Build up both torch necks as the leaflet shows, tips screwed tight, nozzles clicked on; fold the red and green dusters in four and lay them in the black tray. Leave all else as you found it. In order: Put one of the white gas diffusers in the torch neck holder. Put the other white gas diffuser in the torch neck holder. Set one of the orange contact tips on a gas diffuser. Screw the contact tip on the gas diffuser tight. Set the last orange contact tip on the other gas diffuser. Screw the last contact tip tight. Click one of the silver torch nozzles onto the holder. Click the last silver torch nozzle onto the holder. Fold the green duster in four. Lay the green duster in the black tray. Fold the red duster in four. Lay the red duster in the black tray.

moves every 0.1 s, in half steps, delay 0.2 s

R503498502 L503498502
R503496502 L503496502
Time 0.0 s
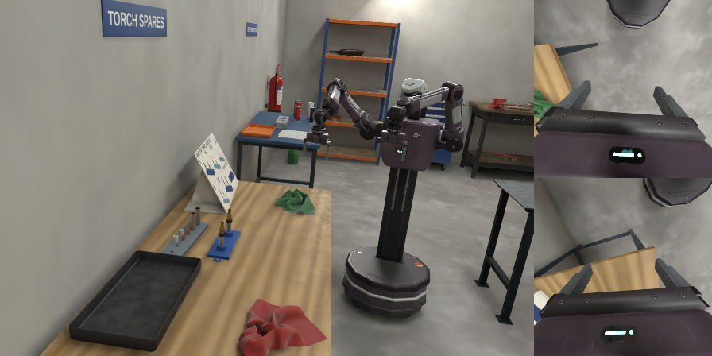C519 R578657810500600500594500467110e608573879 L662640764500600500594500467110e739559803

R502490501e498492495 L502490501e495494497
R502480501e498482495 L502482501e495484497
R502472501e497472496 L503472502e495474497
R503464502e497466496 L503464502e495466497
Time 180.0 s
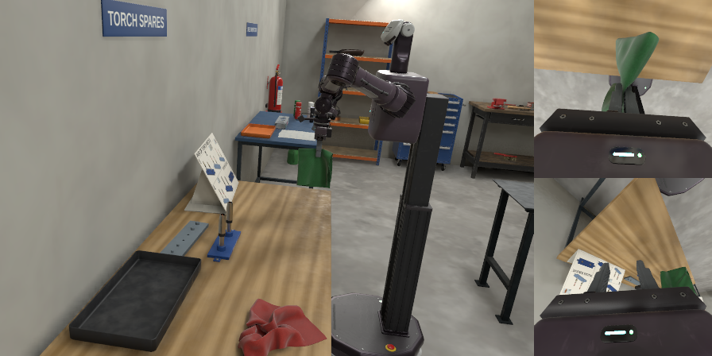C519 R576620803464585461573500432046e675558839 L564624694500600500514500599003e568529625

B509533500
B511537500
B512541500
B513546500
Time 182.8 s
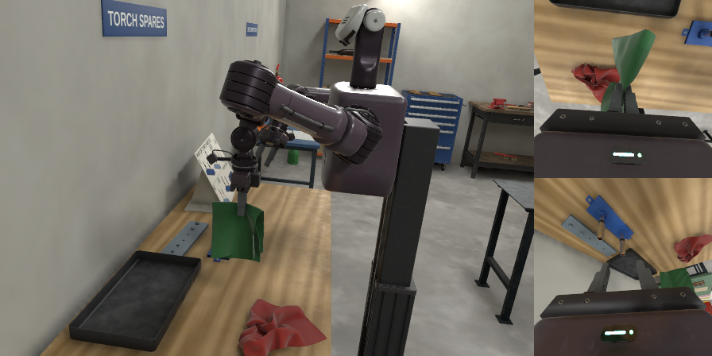C519 R503620637464585462573500431046e604558675 L491624529500600500515500599003e495529462

B509531500
B508526500
B506522500
B504517500
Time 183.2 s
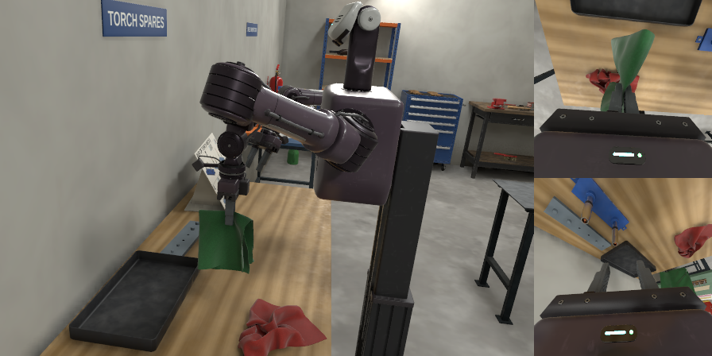C519 R496620621464585462573500431046e596558657 L483624513500600500515500599003e486529444

B503511500
B502505500
hold
hold
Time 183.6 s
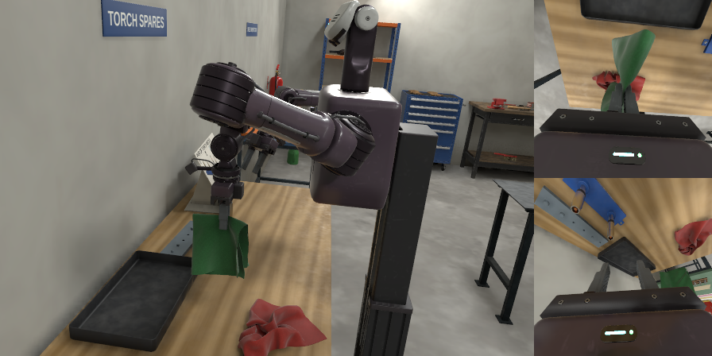C519 R494620616464585462573500431046e594558652 L481624507500600500515500599003e485529439

hold
hold
hold
hold
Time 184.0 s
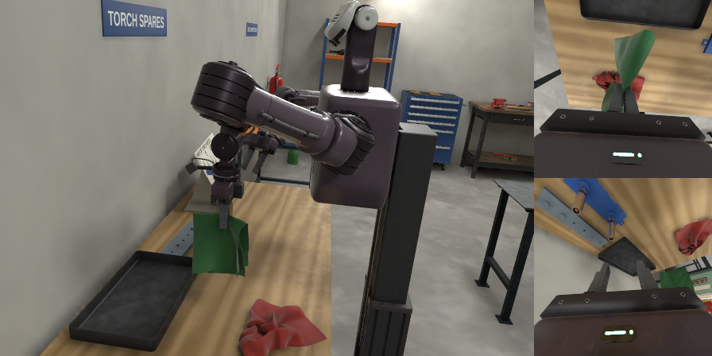C519 R494620617463585461573500431046e593558652 L481624509500600500515500599003e484529439

hold
hold
hold
hold
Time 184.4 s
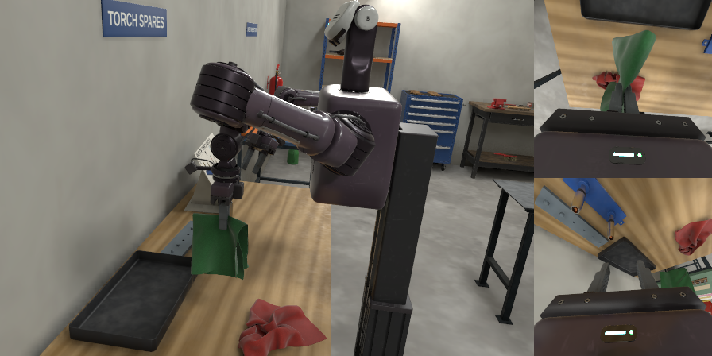C519 R494620617464585462573500431046e593558652 L481624508500600500515500599003e484529439

hold
hold
hold
hold
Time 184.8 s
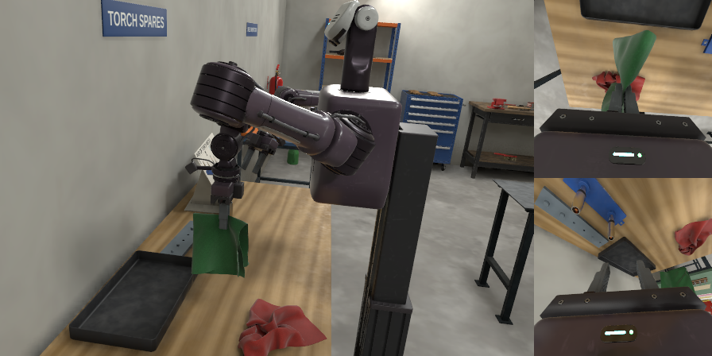C519 R494620617464585461573500431046e593558652 L481624508500600500515500599003e484529439

L500500500
L488502510
L471504519
L449508536
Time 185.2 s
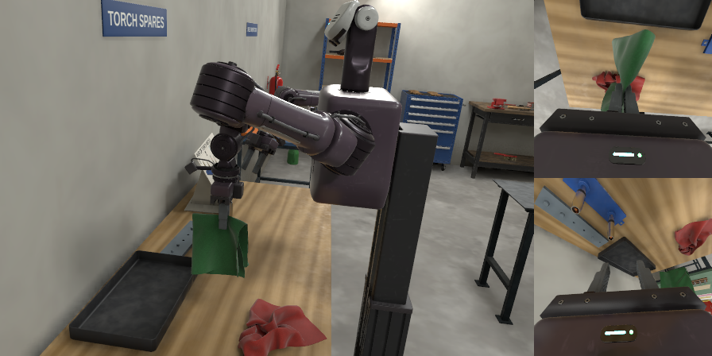C519 R494620617464585462573500431046e593558652 L481624509500600500515500599003e484529439

L428512551
L418514559
L416514559e475508573
L416514559e479508577
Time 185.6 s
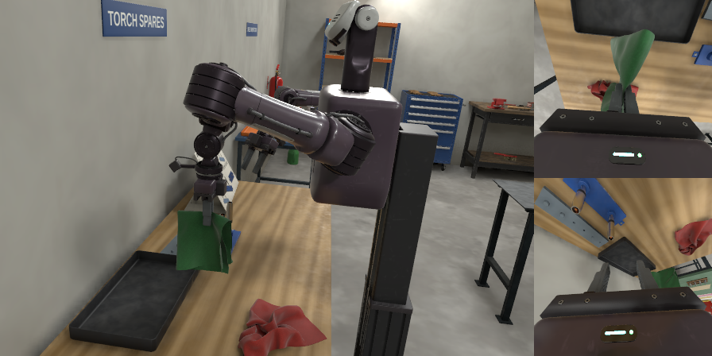C519 R494620617464585462573500431046e593558652 L468626518501600499515500599003e480531448

L416514559e483512579
L418520557
L420528555502500502500
L428546549
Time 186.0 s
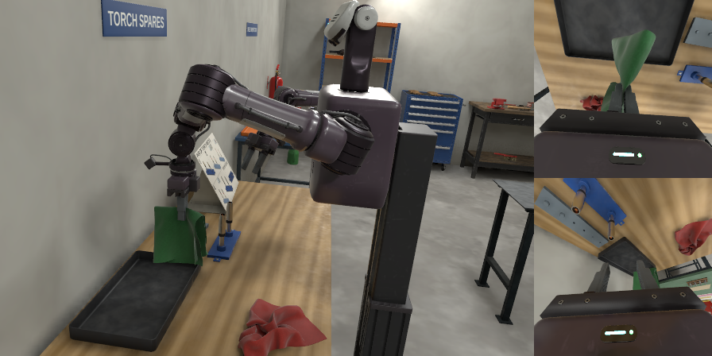C519 R494620617464585462573500431046e593558652 L449630532501600499515500599003e475533465

L436564544
L445580532
L455586518504500502500
L472580491514500501500
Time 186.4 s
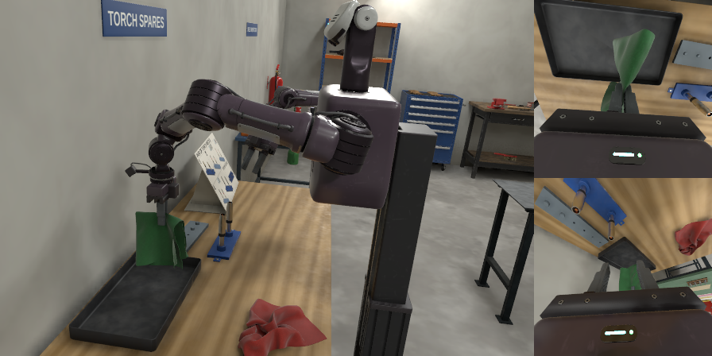C519 R494620617464585462573500431046e594558652 L432645544501600500514500599003e473546488

L485570465524500499500
L490566448528498497500
L494564442528498497500
L496560444528500497500
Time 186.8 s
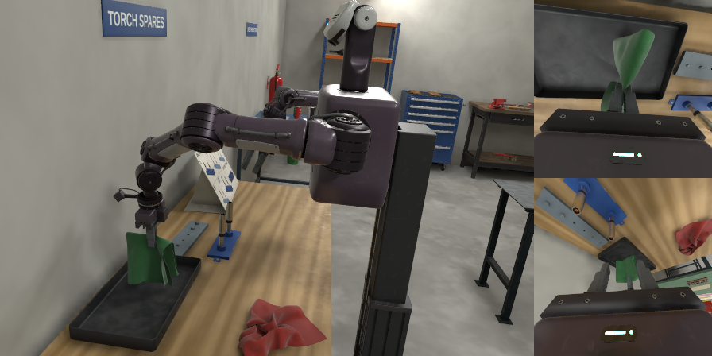C519 R494620617464585462573500431046e594558652 L427661539502599514514486598003e471557479

L496554446526500497500
L494550442518500499500
L494544438512500500500
L494540434510500498500
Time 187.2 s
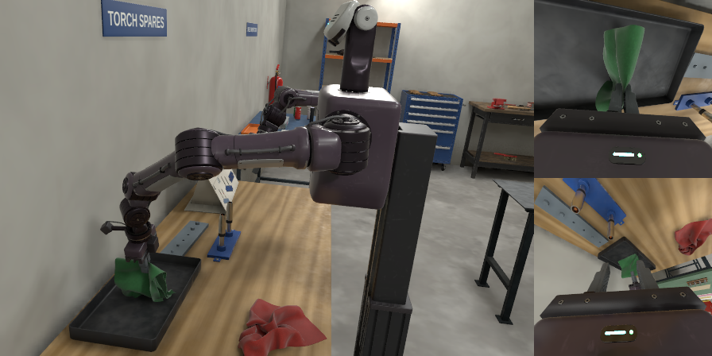C519 R494620617464585462573500431046e594558652 L425673528504595530513469594003e471564466

L492538432510500498500
L492538432510500498500
L494538434510500498500
L494534440508500500500
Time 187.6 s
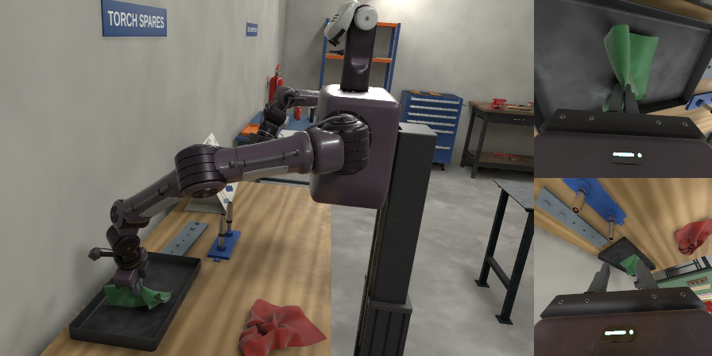C519 R494620617464585461573500431046e594558652 L423682514505593537513462592003e473570457

L494528444506500500500
L496522450
L496520456
L497516464
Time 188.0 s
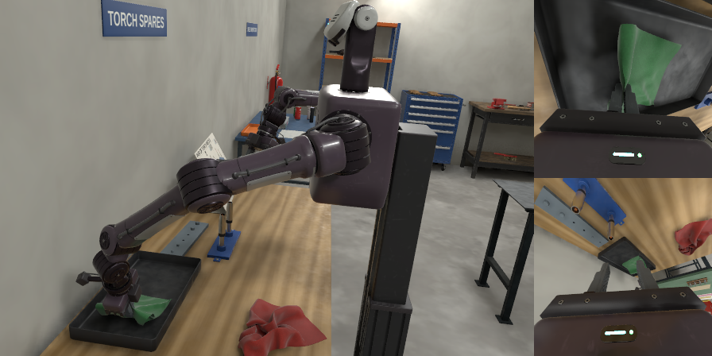C519 R494620617464585462573500431046e594558652 L421689501506591542513457590003e476576453

L499508476
L502502488
hold
hold
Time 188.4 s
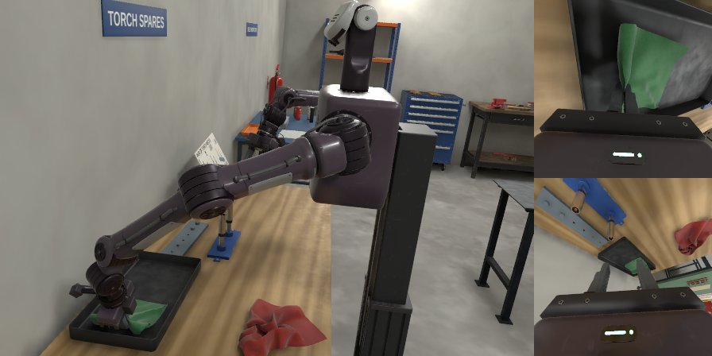C519 R494620617464585462573500431046e594558652 L421692495506590542513457590003e477579453

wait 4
L502498500
hold
hold
hold
L504500498500500500522
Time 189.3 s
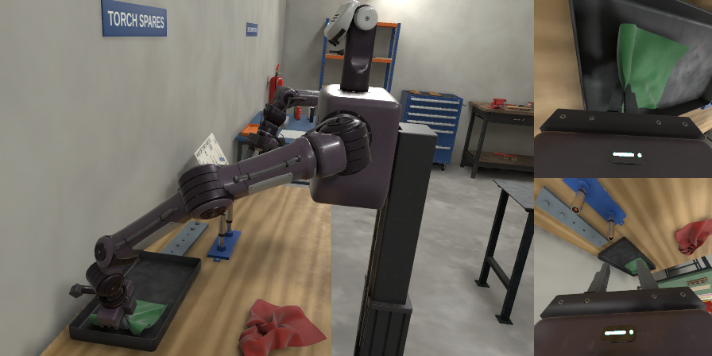C519 R494620617464585462573500431046e594558652 L421692495506591542513458590003e477579453

hold
hold
L502498498
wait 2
L502494496
